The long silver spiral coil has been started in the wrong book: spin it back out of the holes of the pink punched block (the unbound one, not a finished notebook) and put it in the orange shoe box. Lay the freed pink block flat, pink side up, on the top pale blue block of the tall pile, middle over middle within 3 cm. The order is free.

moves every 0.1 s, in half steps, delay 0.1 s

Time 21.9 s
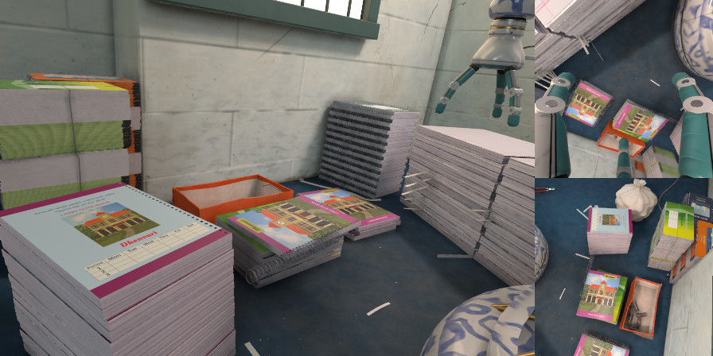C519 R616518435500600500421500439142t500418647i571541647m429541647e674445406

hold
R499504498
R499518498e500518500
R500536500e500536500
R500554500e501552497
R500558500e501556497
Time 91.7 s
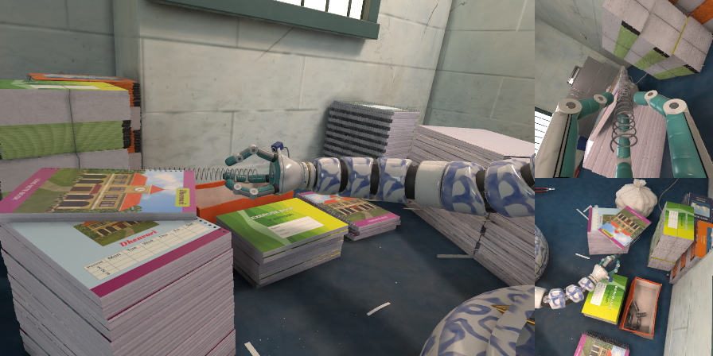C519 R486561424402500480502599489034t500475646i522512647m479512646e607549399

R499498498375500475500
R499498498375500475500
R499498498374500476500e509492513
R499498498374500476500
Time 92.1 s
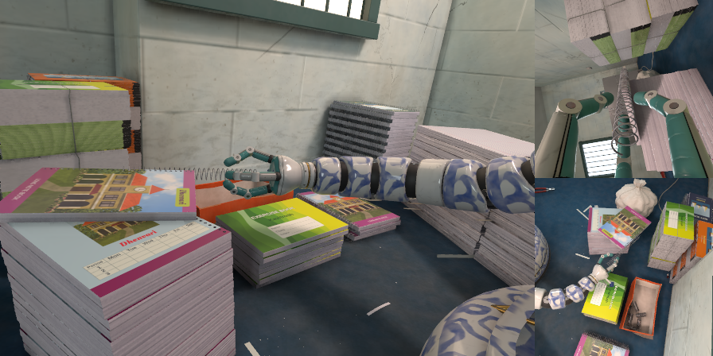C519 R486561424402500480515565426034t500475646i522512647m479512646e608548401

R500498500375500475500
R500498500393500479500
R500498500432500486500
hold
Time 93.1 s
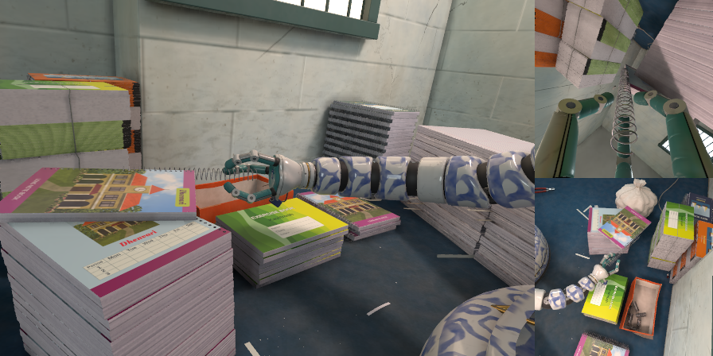C519 R486561424402500480520493402033t500476646i522512647m479512646e610547403

Rt500504500i496498500m503498500
Rt500503499i496498498m504498498
Rt500502500i498499500m502499500
Rt500503499i495497498m504497498
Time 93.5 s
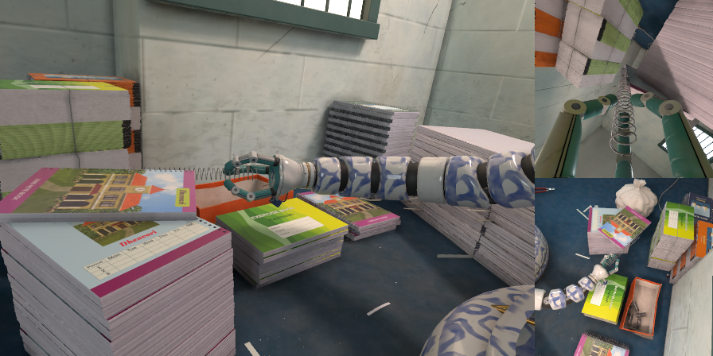C519 R486561424402500480520493402022t500481646i516509646m484509646e610547403

Rt500507497i490494495m509495496
Rt500510495i486492492m513492493
Rt500509496i487493493
Ri487493493
Ri486493493m513492493
R502498499518500502500t500508497
R502498499557500509500i486493492
R502498499595500517500t500509496i485492492m514492492
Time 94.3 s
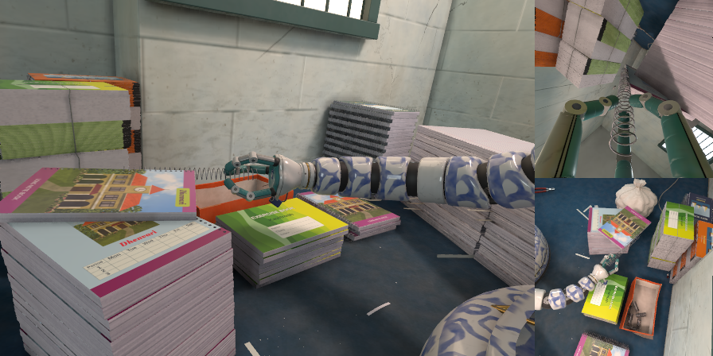C519 R486561424402500481519495402019t500483645i515508646m485509645e610547403

R502498499618500523500i486492492m514493493
R503498501624500524500e495506493
R501498502626500524500
R501500502626500524500t500508497i486493493m513492493
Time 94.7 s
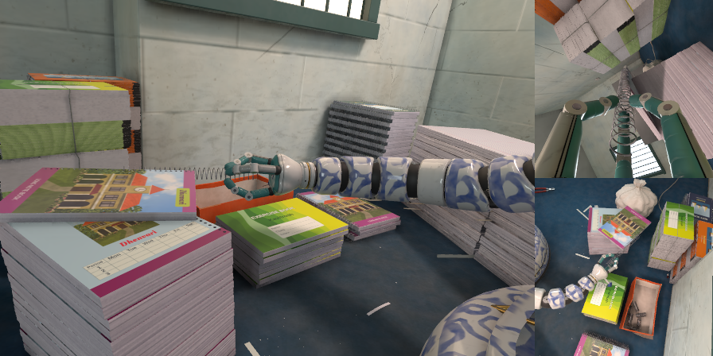C519 R486560424402500481516553417018t500483645i515508646m485509645e609548401

R501500502626500524500
R503500501625500523500
R503498501625500523500
R503498498622500522500t500507497i488493493m512493494
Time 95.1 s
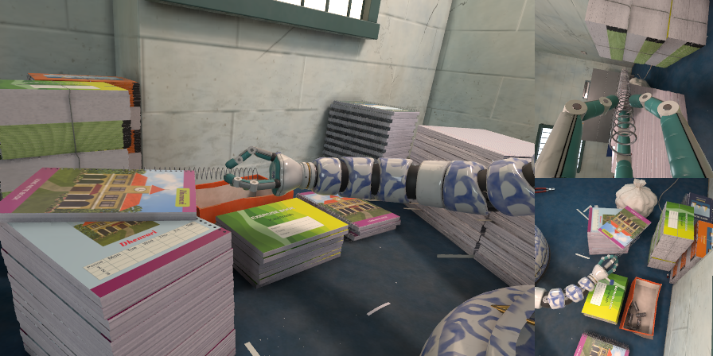C519 R486561424402499481504597475019t500483645i515509646m485509645e608549399

R502498499621500523500t500506497i488494493m511494494e498502497
R503500501621500523500m511494495
R503500501621500523500t500506498i489494494
R503500501622500522500
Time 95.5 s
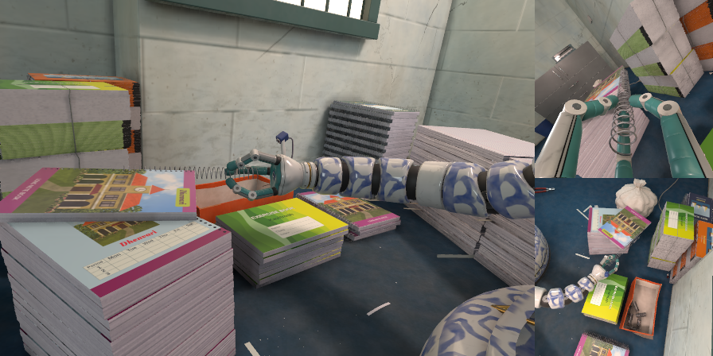C519 R486560424402499480489585552019t500483645i515509646m485509646e607549398

R503498501620500522500t500508497i487493493m513493493
R500498500620500522500
R501500502621500523500t500506497i489494494m511494494
R503500501621500523500i490494494
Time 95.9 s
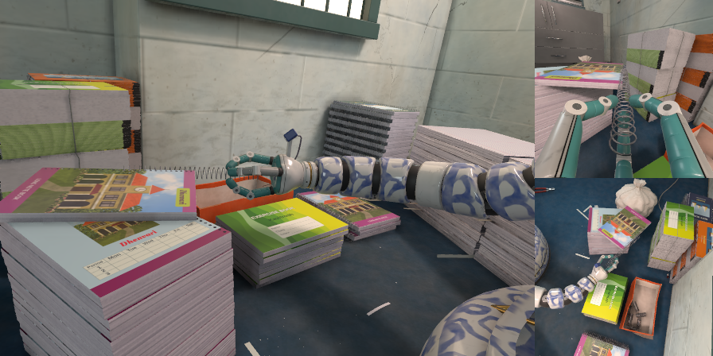C519 R487560424402500480481529594019t500483645i515508646m485509646e606550396

R502500499621500523500t500505498e499502496
R502498499619500524500t500506498i489494494
R502498499621500523500t500508497i486493492m513493493
R503498501619500524500
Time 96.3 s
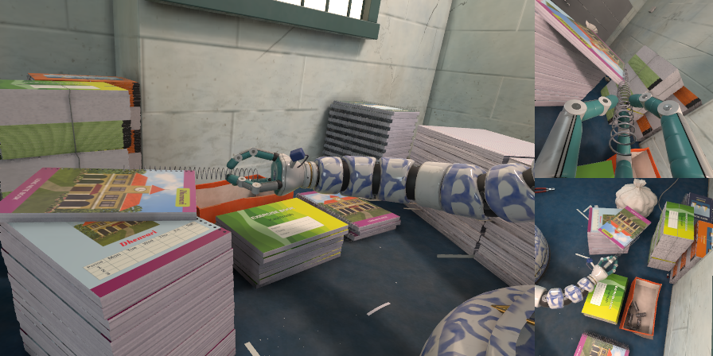C519 R487561424402500480481467592019t500482645i515508646m485509645e606550396

R502498499621500523500
R502498499619500524500i487493493m512494494
R502498499622500525500e501502497
R502498499622500525500
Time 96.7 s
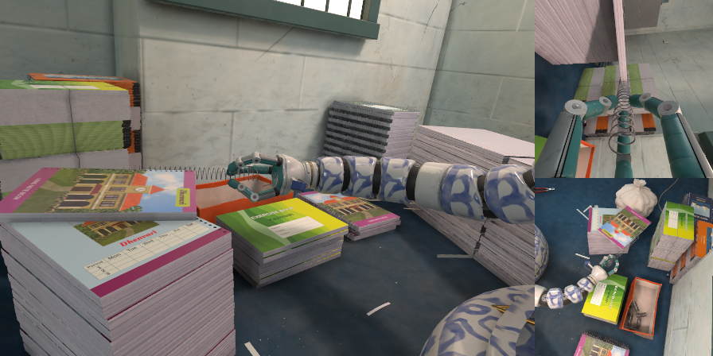C519 R487561424402501480490413548019t500483645i515508646m485509645e605550394

R503498501621500523500
R502498499619500524500t500506497i488494493m511494494
R502498499619500524500
R503498501621500523500
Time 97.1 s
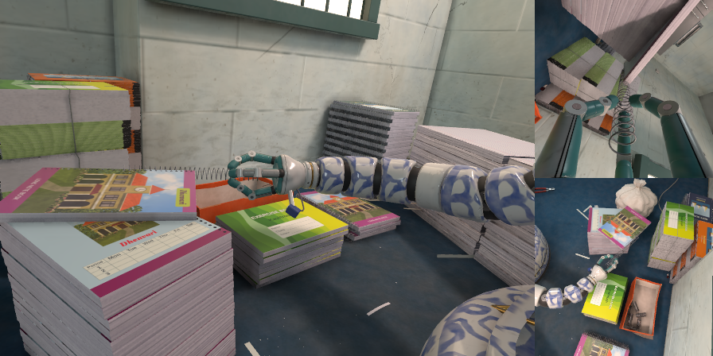C519 R488561424402500480504402480019t500483645i515508646m485509645e605550394

R501498502621500523500
R501498502618500523500t500509497i486492492m514493493e501500502
R500498500589500519500t500509496
R502498499551500511500
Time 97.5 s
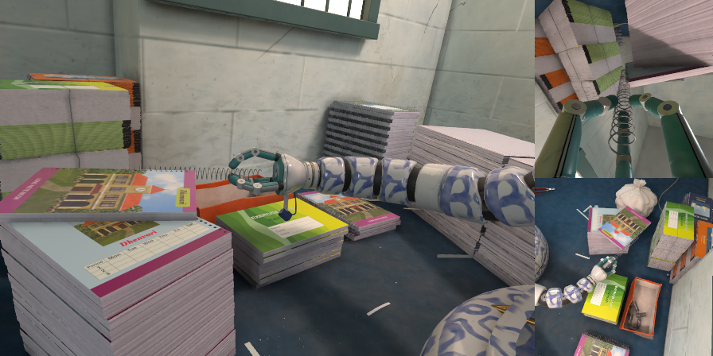C519 R488561425402500481516446417019t500483645i515508646m485509645e605551393

Rt500508497
hold
hold
Rt500507497i488494493m511493494
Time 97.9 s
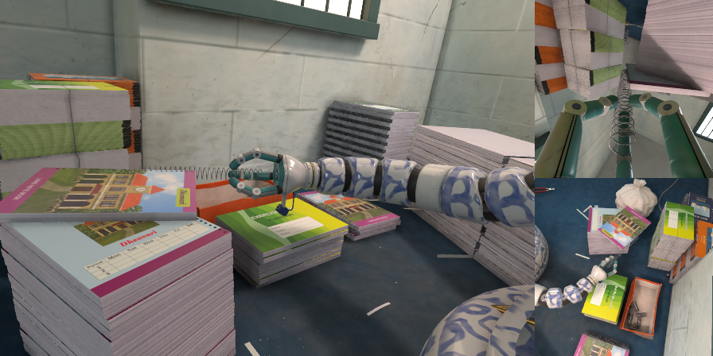C519 R488561424402500481517459410019t500483645i515508646m485509645e605551393

R499498498493500497500t500503499i495498498m505497498
R499498498461500493500t500499500i501500500m499500500
R499498498424498485500t500497500i502501500m498502500
R499498498394498481500t500495500i504502500m496502500
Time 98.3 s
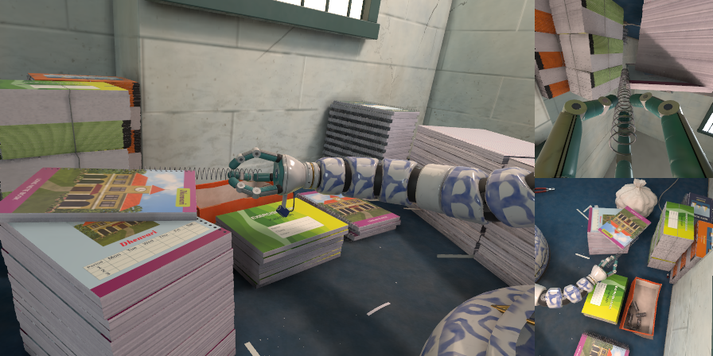C519 R488561424402500481516449416021t500481645i517509646m484510646e605551392

R499498498385498478500m497502500
R499498498382500477500t500498500i502501500e505498507
R499498498381500476500t500499500i502502500m498501500
R497500499379500477500t500499501i502502500m498501500
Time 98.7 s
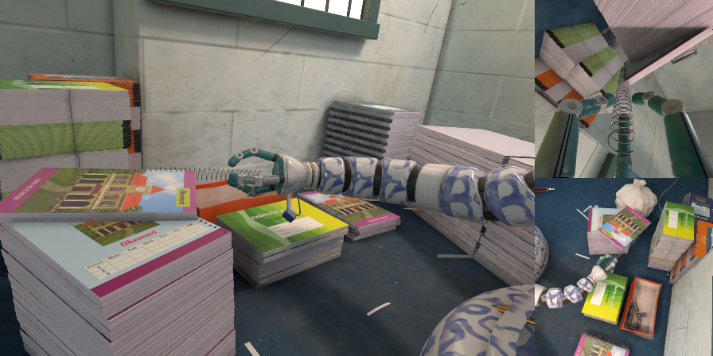C519 R488560424402500481507406466029t500477645i520510646m481512646e605551393

R499500498379500477500t500498501
R499500498379500477500m498501501
R499500498379500477500e507500507
R499498498380500478500t500499500
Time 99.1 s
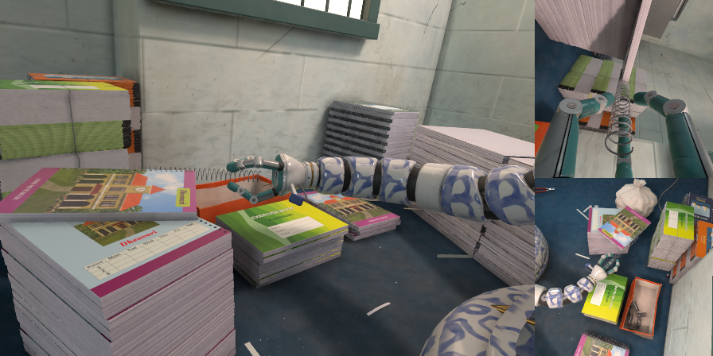C519 R487561424402500481493407536033t500476646i521512646m479513646e605550393

R499498498380500478500
R499498498380500478500
R499498498379500477500
R499500498379500477500
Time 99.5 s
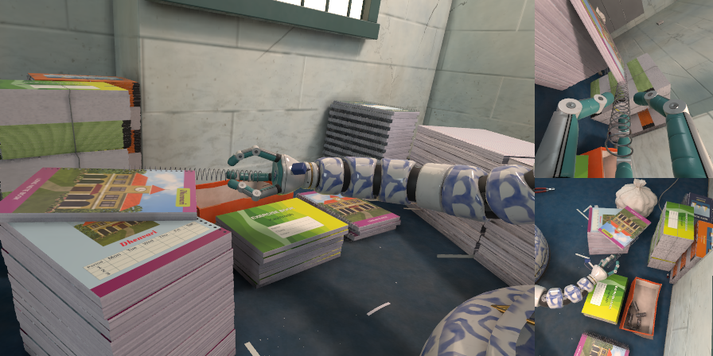C519 R487560424402500481483454587034t500475646i521512646m478513647e606550395

R499500498381500476500e507498510
R499500498382500477500
R497498499380500478500
R497498499380500478500
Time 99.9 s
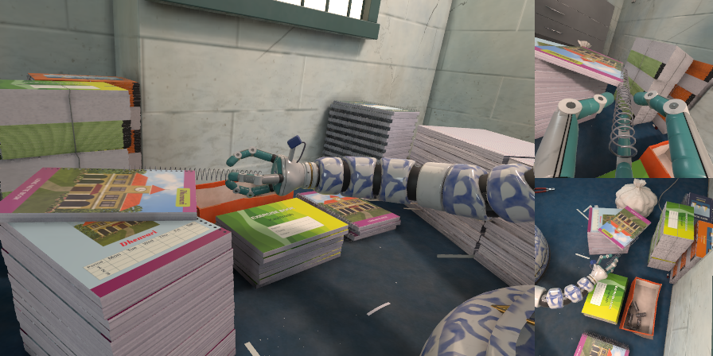C519 R487561424402500481481523595034t500475646i521512646m478513647e607550396

R500498500379500477500
R499498498379500477500e508496512
R499498498379500477500
R499500498379500477500
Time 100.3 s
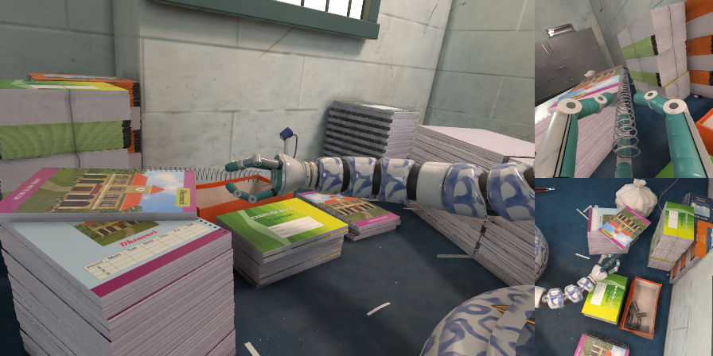C519 R487560424402500481489582556034t500475646i521512646m478513647e607550397

R499498498381500476500
R499498498379500477500
R499498498378500478500
R499500498375500477500
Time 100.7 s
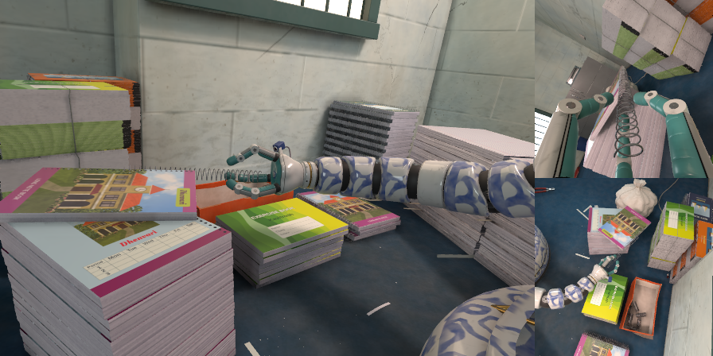C519 R487560424402500481502599489034t500475646i521512646m478513647e608549399

R499498498374500476500e509492513
R499498498375500475500
R499498498375500475500
R499498498376500476500
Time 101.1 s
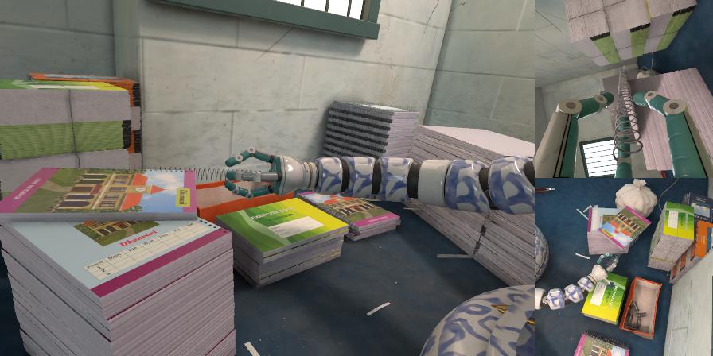C519 R486561424402500481515565425034t500475646i521512646m478513647e609548400

R500498500375500477500
R500496500393500479500
R499496498432500486500
hold
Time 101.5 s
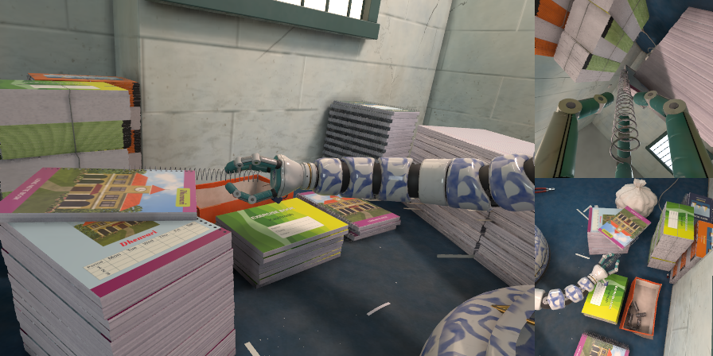C519 R486561424402500481519501402034t500475646i521512646m478513647e610547402

R499498498492500498500
hold
hold
Rt500504500i496498500m504497500
hold
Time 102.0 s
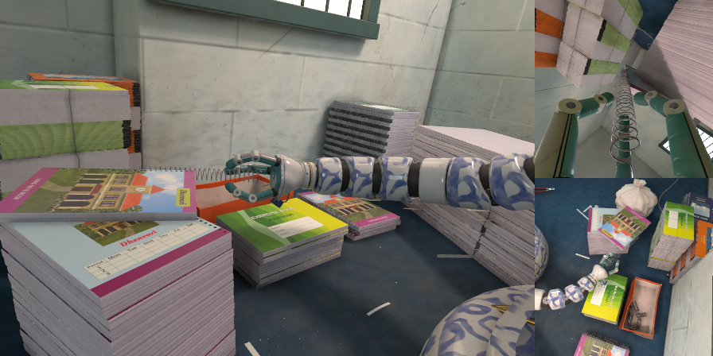C519 R486561424402500481519493402034t500475646i521512646m478513647e610547402

Rt500504500m505497500
Ri499499500m501499499
Rt500503499i495497498m505497498
Rt500502500i498499500m501499500
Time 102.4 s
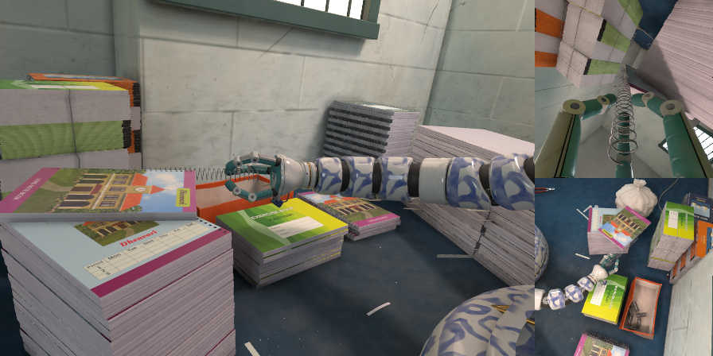C519 R486561424402500481519493402025t500479646i518510646m483510646e610547402

Rt500503499i495497498m505497498
Rt500507497i491495495m510495495
Rt500510496i487492493m514492493
Rm512493494
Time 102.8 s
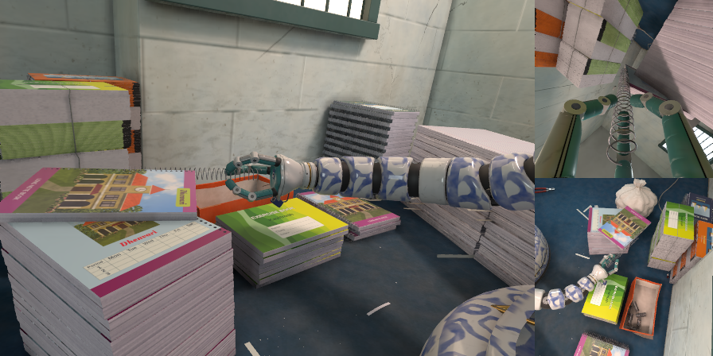C519 R486561424402500481519493402020t500481646i516509646m485509645e610547402

R500498500506500501500t500509496
R500498500539500507500t500507496i490494495m507495496
R503498501578500514500t500507497i491494496m507496497e501502497
R503500501609500520500
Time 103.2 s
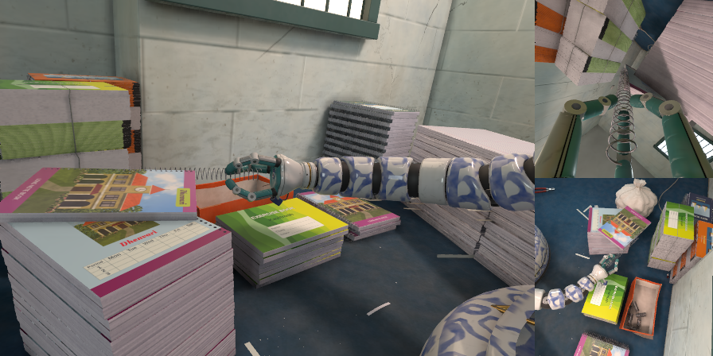C519 R486560424402500481519504402019t500481645i516509645m486508645e610547402

R503500501622500522500t500508496i489493494m509495495
R503500501626500524500t500510495i487492492m511493494
R503498501626500524500t500511495i486491492m512493494
R503500501626502524500e499506491
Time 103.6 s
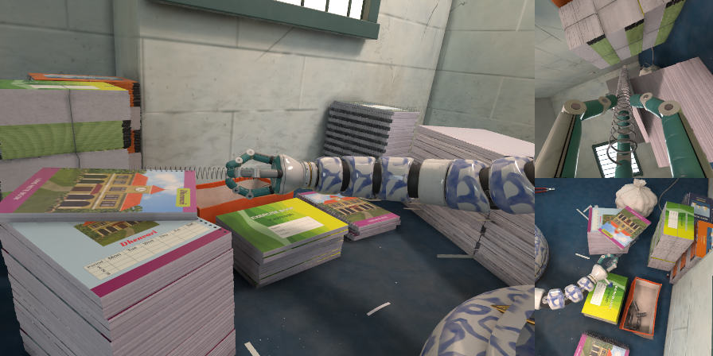C519 R487560424402500480514569429019t500482645i515509646m486508645e610548400

R502500499626502524500
R503500501626500524500
R503498501624500524500
R503498501622500522500
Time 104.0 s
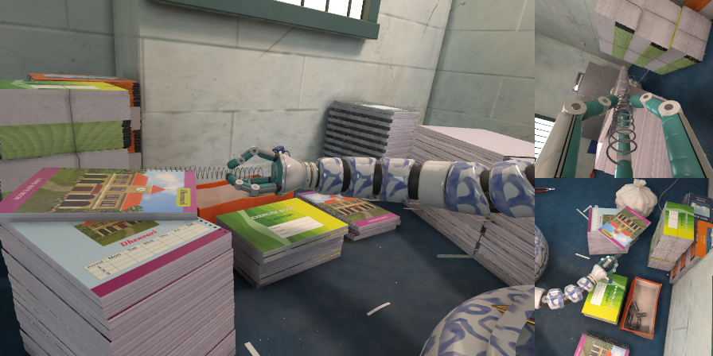C519 R487560424402500481499600503019t500482645i515509646m486508645e609549398

R502500499621500523500
R503500501621500523500
R503500501621500523500
R502498499621500523500i487490492e498502494
